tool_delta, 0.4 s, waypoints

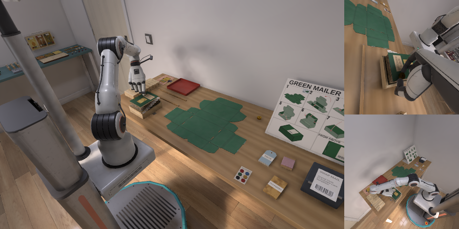R -262 661 1132, 0 100 0, 14 0 -99, 13, tips 24 42 155, 26 89 156, 9 64 89, -14 60 80, -31 59 72. Base. Camera 749, -6 60 80, 99 10 0

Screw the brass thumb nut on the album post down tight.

R504502500500501407501t500500500i499501500m500499507r500499503l501497504 B500500500
